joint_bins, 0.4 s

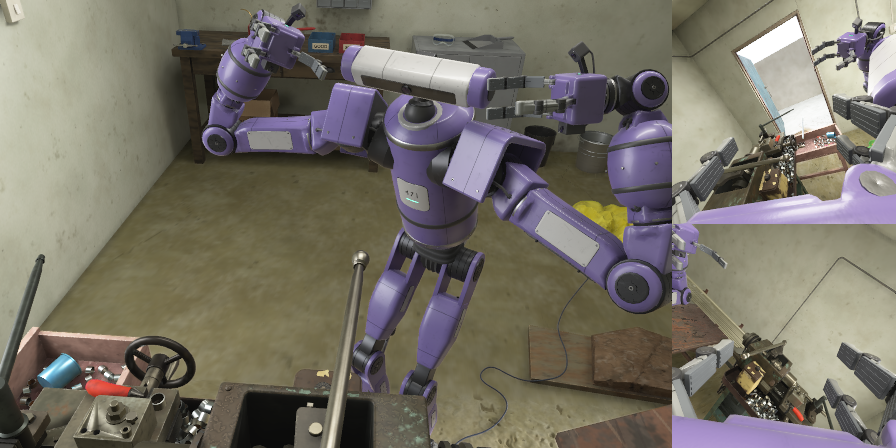R joints 58 73 49 136 -67 73 2, 337 -158 619, 55 83 -7, 77 -48 42, 128. L joints 45 74 83 136 -53 88 20, 238 238 602, 67 -74 -7, -73 -65 -22, 128. Torso joints 468. Camera 1097 548 894, -67 -52 -53, -62 78 2

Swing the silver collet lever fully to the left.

125 127 128 129 126 130 127 175 126 129 127 130 125 128 131 175 128
